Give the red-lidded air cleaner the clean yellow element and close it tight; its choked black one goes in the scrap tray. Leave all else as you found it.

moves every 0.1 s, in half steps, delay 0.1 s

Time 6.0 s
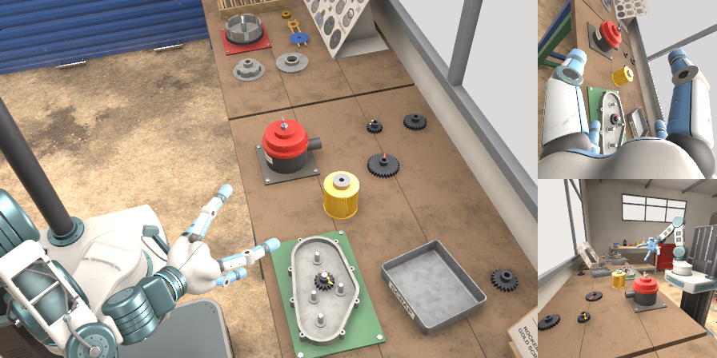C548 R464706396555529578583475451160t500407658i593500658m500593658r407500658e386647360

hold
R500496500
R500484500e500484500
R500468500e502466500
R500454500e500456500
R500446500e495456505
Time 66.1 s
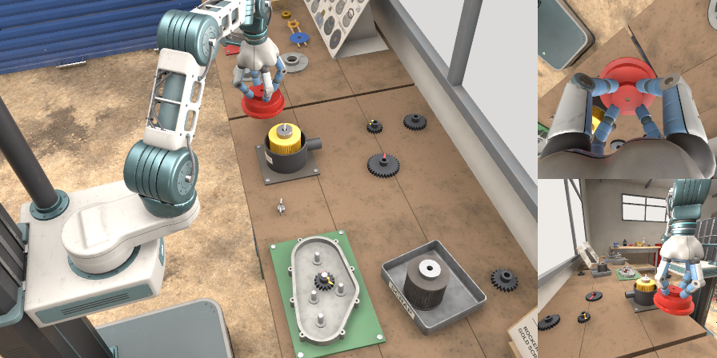C548 R477719527500600500593500537047t500467657i533500657m500533657r467500657e449636461

R536446414
R535450411
R535452411
R534456415e505482431
R529480429
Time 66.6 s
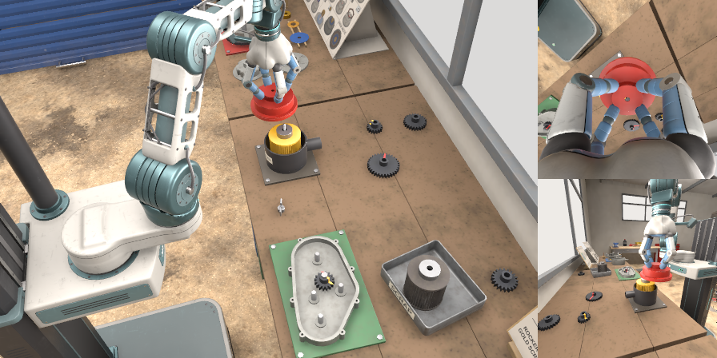C548 R486705504500600500593500537047t500467657i533500657m500533657r467500657e450628441

R523506445
R512526472
R504532491
R500522498
hold
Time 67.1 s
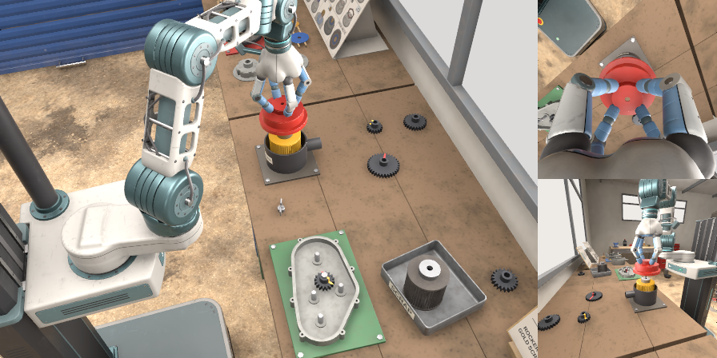C548 R490708495500600500593500537047t500467657i533500657m500533657r467500657e451628436

R500500500
hold
R500502502
R500518502
R502534500
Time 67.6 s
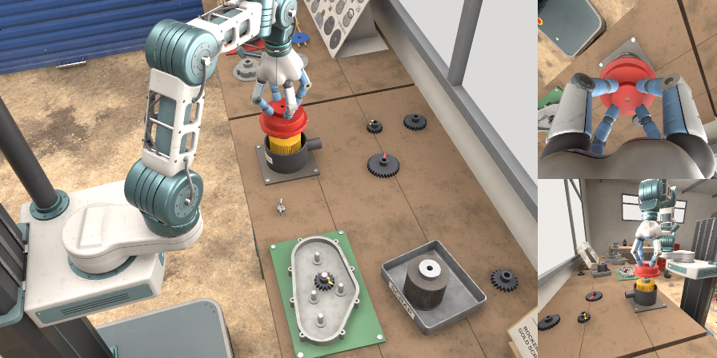C548 R490710495500600499593500536047t500467657i533500657m500533657r467500657e451628437

R502546500
R500548500
R498540500
R500530498
R500522498
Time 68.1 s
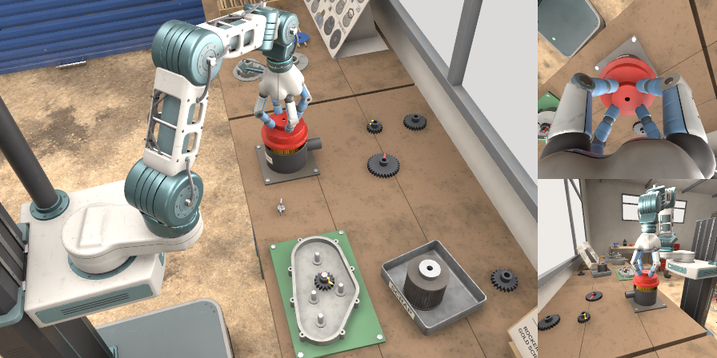C548 R490720495500600499593500536047t500467657i533500657m500533657r467500657e453630439

R500518500
R500516502
R500516500
R500518498
R500516500
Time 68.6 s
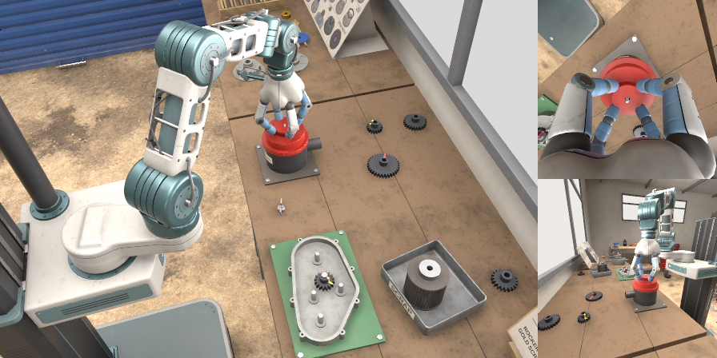C548 R490726495500600499593500536047t500467657i533500657m500533657r467500657e454631440

R500510500
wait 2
Rt500507498i489500496m500488496r511500496
Rt500500501i499500500m500501500r500500501
Rt500498500i502500500m500502500r498500500
Rt500496500i504500500m500504500r496500500
Rt500490500i510500500m500511500r490500500
Rt500489500i511500500m500513500r489500500
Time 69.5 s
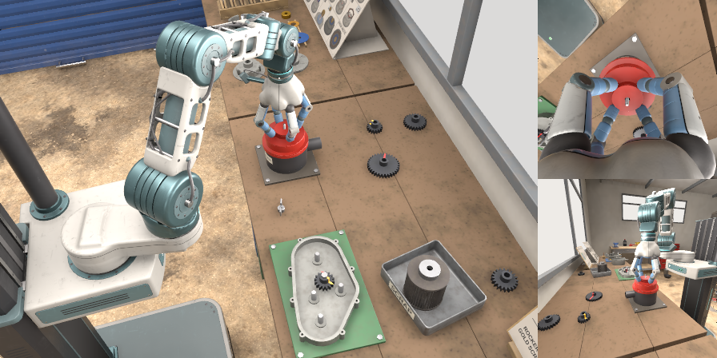C548 R490727495500600499593500536053t500463657i536500657m500536657r464500657e454632441

Rt500493500i511500500m500513500r492500500
Rt500497500i508500500m500509500
Ri506500500r499500500
Rm500501500
R500488500t500501500i501500500r502500500
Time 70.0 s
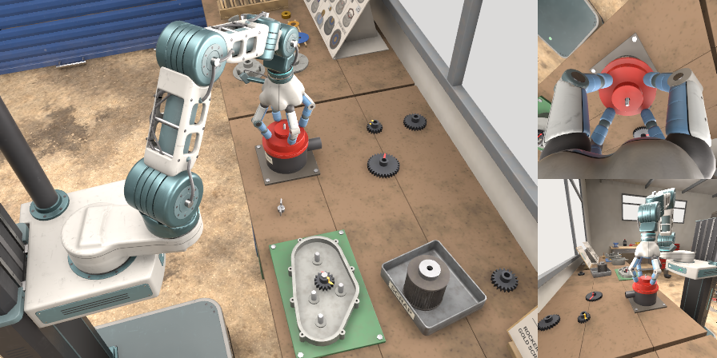C548 R490727495500600499593500536077t500455657i549500657m500550657r455500657e454632441

R500466500t500505499i492500499m500492499r507500498
R498454484500486500500t500510498i484500497m500485497r515500496
R494458454500464500500t500514496i477500495m500478495r521500494
R491480426500444500500t500496501i501500501m500501501r495500501
R490508405500430500500r488500503
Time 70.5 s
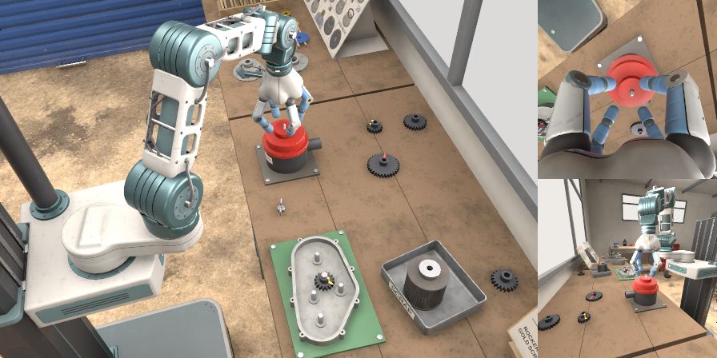C548 R490719489500600500586500552049t500466655i533500654m500534654r470500653e451627431

R488530398499422502500t500491503i510500503m500510503r487500504
R488538396499418502500m500504501
R488538398500418500500t500501500m500500501
R488538398500422500500m500499500
R491544416498436500500
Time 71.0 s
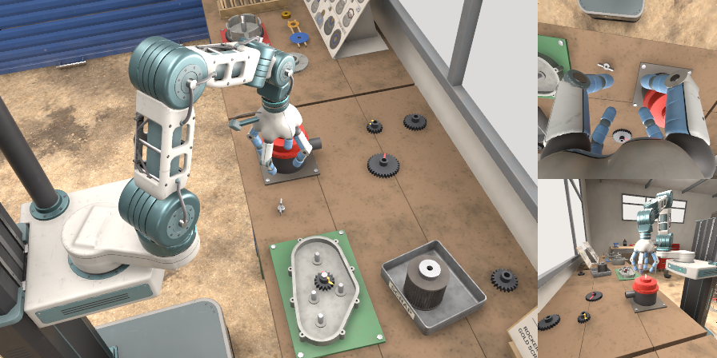C548 R487727462500600500530500595068t500457658i543500657m500543658r457500658e447624413

R495556448498458500500
R498558476498480500500
R499550490
R499534496500498500500
hold
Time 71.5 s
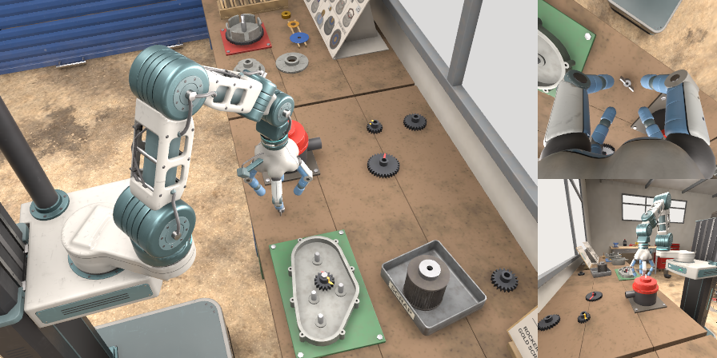C548 R486739452500600499504501600066t500457657i543500657m500542657r457500658e449626413

hold
hold
hold
R500522500
R500542500m500499500r501500500e518518514
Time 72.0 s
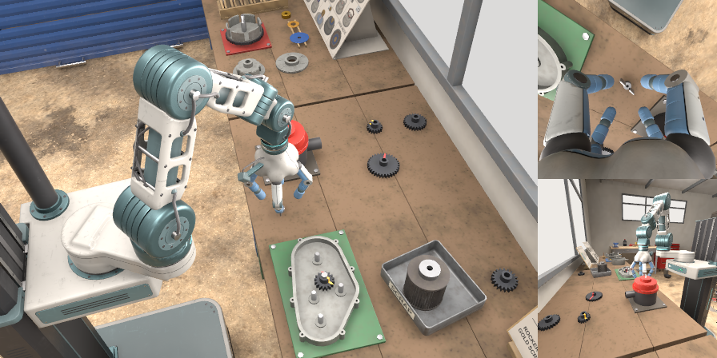C548 R486742452500600500503500600066t500457657i543500657m500542657r457500658e451627415

R502546501t500504499i495500499m500494499r507500499
R502538500t500505500i496500500m500496500r505500500
R500530500t500501500i499500500m500499500r501500500
R500522500t500503500i495500499m500495499r505500499
Rt500501500i498500500m500499500r501500500
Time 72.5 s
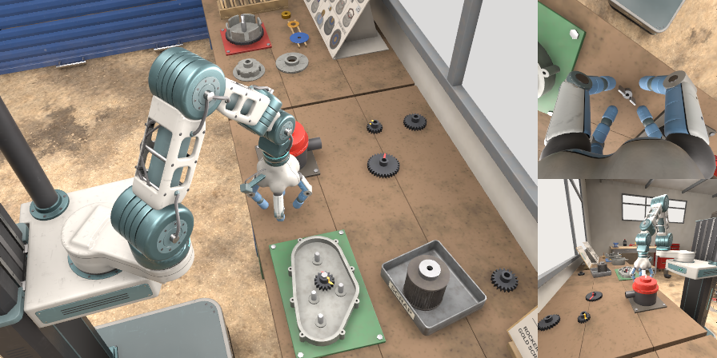C548 R486752452500600499503501600059t500461657i540500657m500539657r461500657e455631419

Rt500503499i496500499m500496499r505500499
R500500500t500500501i500500501m500501501r499500501
Rt500510501i490500501m500490501r510500501
Rt500501500i500500501m500499500r501500500
Rt500505498i493500498m500492498r509500498
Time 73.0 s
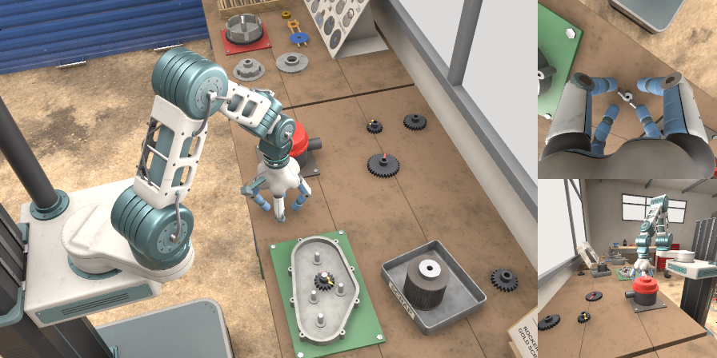C548 R486753452500600499503501600047t500467658i533500657m500533658r467500658e455631419

Rt500505500i495500500m500495500r505500500
Rt500504500i496500500m500497500r504500500
Rt500498501i497500501m500502501r502500501
Rt500502499i499500499m500497499r502500499
Rt500505498i494500497m500492497r506500497
Rt500510497i490500496m500487495r511500495
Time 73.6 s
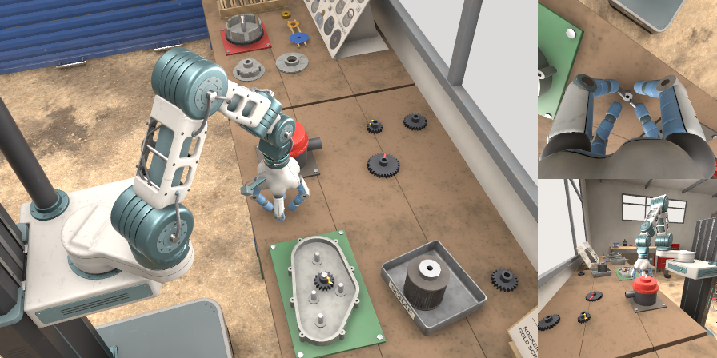C548 R486753452500600499503501600042t500469657i528500657m500530657r473500657e455631419

Rm500487495r510500496
Ri494500498
hold
Rr501500500
hold
hold
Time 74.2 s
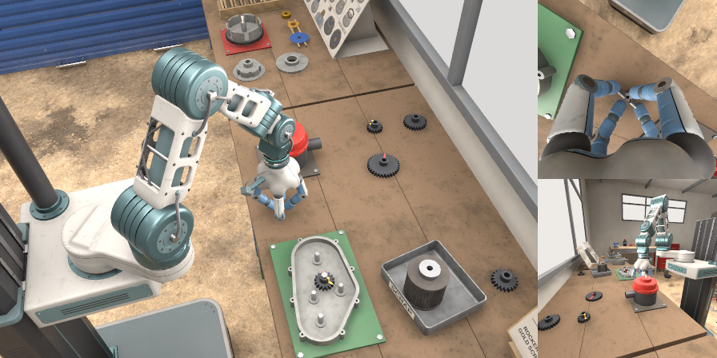C548 R486753452500600499503501600039t500471657i518500653m500529657r484500653e455631419

R500480500
R499458502
R502436514500490500500
R504426530500476500500
R508428554500460500500
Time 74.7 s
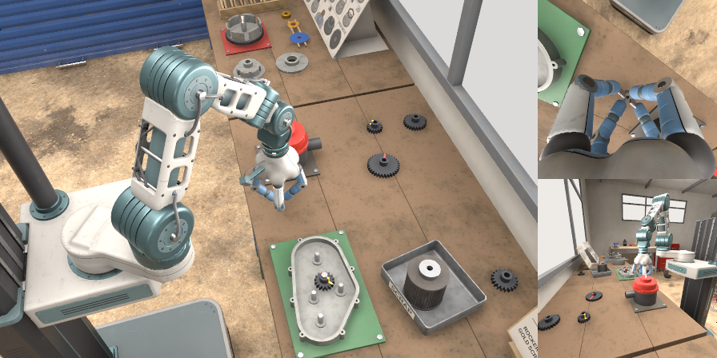C548 R486741455500600500495500600039t500471657i518500653m500529657r484500653e451627415

R508436570500448500500
R508442579499442502500
R508444580498440500500
R510444580500440500500
R508444580500440500500
